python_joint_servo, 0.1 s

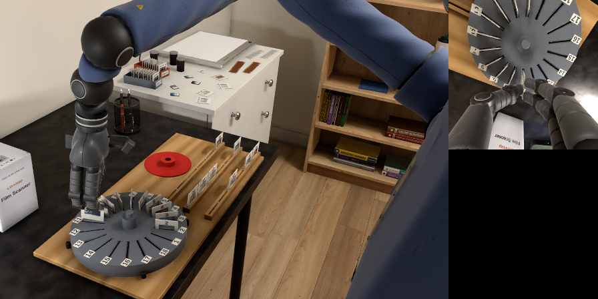R joints 116 0 -108 94 -68 21 64, 708 226 103, 6 6 -100, -51 86 1, 0, tips 0 -10 176, 15 10 178, -15 9 178. Torso joints 461. Camera 64 755 700, 45 -74 -50, -83 -55 7
arm.servo_j([2.031, 0.006, -1.881, 1.638, -1.179, 0.366, 1.120])
arm.gripper.move(0.000)
arm.move_thumb(0.000, -0.010, 0.176)
arm.move_index(0.015, 0.010, 0.178)
arm.move_middle(-0.015, 0.009, 0.178)
torso.move(0.461)

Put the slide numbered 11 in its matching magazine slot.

arm.servo_j([2.021, 0.015, -1.879, 1.649, -1.170, 0.355, 1.126])
arm.move_thumb(0.000, 0.001, 0.171)
arm.move_index(0.015, 0.002, 0.174)
arm.move_middle(-0.015, 0.000, 0.174)
